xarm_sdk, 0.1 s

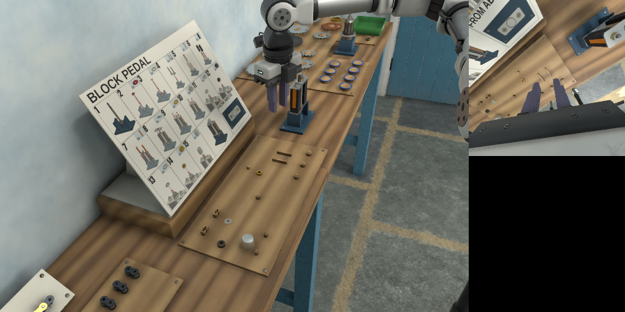R 664 -162 148, 0 -1 -100, -39 -92 1, 26. Camera 354 624 643, 39 -69 -61, -89 -45 -7
arm.set_servo_cartesian([664.0, -162.2, 147.5, 179.7, -0.4, -23.0])
arm.set_gripper_position(203)

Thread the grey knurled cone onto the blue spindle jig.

arm.set_servo_cartesian([662.4, -112.8, 134.5, 179.7, -0.4, -4.0])
